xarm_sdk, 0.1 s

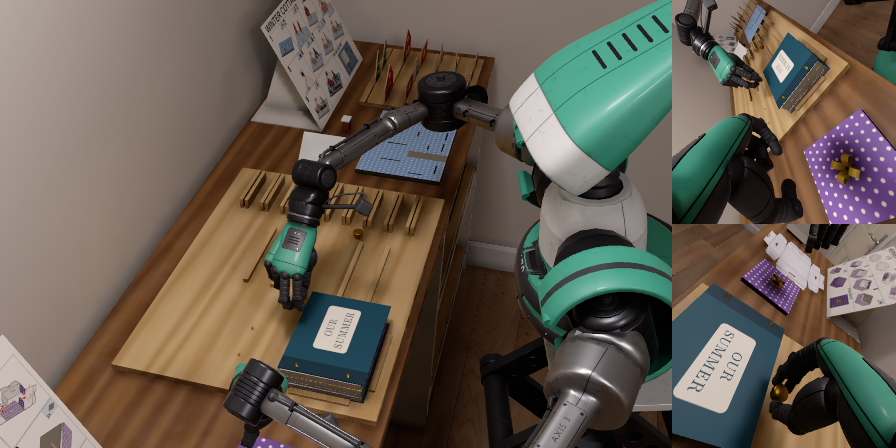R 489 -101 897, 0 -1 -100, 32 95 -1, 14, tips 15 32 124, 24 61 126, 6 60 125, -10 43 56, -22 42 51. L 517 225 940, 29 -5 -95, 20 98 1, 18, tips 17 -23 107, 17 -70 108, 6 -44 74, -10 -40 66, -21 -39 59. Base. Camera 349 1049 1923, 5 -80 -60, -100 -7 0
right.set_servo_cartesian([489.4, -101.1, 896.7, -179.4, 0.4, 161.4])
right.set_gripper_position(124)
right.move_thumb(14.5, 31.7, 124.0)
right.move_index(23.9, 61.1, 125.6)
right.move_middle(5.6, 60.4, 125.3)
right.move_ring(-10.0, 43.1, 55.8)
right.move_little(-22.1, 41.7, 50.7)
left.set_servo_cartesian([517.3, 225.0, 939.7, 179.6, 17.4, 168.2])
left.set_gripper_position(163)
left.move_thumb(17.2, -23.5, 106.6)
left.move_index(16.8, -70.2, 107.9)
left.move_middle(6.0, -43.5, 74.0)
left.move_ring(-10.1, -40.4, 65.8)
left.move_little(-21.2, -39.2, 59.3)
base.move(0.0, 0.0, 0.0)

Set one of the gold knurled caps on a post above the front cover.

right.set_servo_cartesian([467.9, -70.3, 900.4, -179.5, -0.1, 171.4])
right.set_gripper_position(2)
right.move_thumb(16.6, 45.1, 119.7)
right.move_index(22.9, 53.3, 123.6)
right.move_middle(5.5, 53.8, 122.6)
right.move_ring(-10.1, 43.4, 55.7)
right.move_little(-21.8, 41.7, 50.6)
left.set_servo_cartesian([517.3, 225.1, 939.7, 179.6, 17.4, 168.2])
left.set_gripper_position(162)
left.move_thumb(17.1, -23.5, 106.5)
left.move_index(17.5, -70.5, 107.9)
left.move_middle(6.5, -43.1, 73.9)
left.move_ring(-10.2, -40.8, 65.0)
left.move_little(-21.5, -39.3, 58.7)
base.move(0.0, 0.1, 0.0)
